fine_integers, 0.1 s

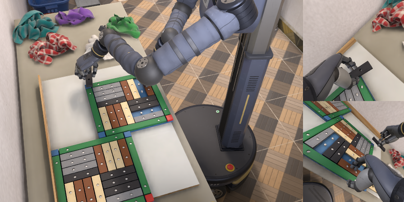R 326 70 786, -11 -3 -99, 95 28 -11, 37, tips 15 21 124, 24 73 126, 6 74 126, -10 40 66, -21 40 59. L 597 52 813, -1 -1 -100, -99 -13 1, 23, tips 15 -27 124, 24 -65 126, 6 -65 125, -10 -41 57, -22 -41 52. Base. Camera 363 1127 1810, -2 -68 -74, -100 4 0
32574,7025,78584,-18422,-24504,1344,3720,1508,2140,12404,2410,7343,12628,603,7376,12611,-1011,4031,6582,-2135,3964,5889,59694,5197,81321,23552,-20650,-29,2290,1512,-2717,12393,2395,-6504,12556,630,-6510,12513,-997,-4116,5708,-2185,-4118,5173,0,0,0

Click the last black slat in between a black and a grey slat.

32844,6312,80274,-18376,-24468,1524,3915,1523,2146,12404,2510,7543,12628,593,7514,12658,-1016,4016,6571,-2149,3863,5982,56564,7320,81305,21723,-22490,-147,812,1612,-3917,12093,2301,-6013,12364,603,-5902,12314,-1002,-4130,5652,-2160,-4142,5103,4,0,0
